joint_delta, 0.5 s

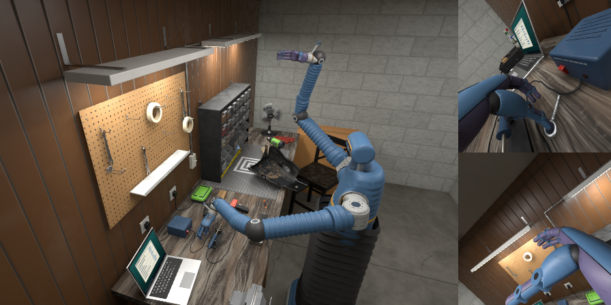R joints 118 33 -26 90 70 -87 108, 491 -197 1114, 35 94 -5, 93 -34 11, 116, tips 15 -27 139, 23 111 142, 6 111 142, -11 112 137. L joints 84 29 -103 76 49 -101 132, 875 280 22, 12 17 -98, -15 -97 -19, 56, tips 15 -6 144, 24 -77 142, 6 -78 142, -9 -31 71. Torso joints 475. Camera 300 1476 1331, 28 -84 -46, -95 -32 1

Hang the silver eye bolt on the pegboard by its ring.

R504498499495500499498500 L501457498501503480554501t500502499m500500500r500499500 T497
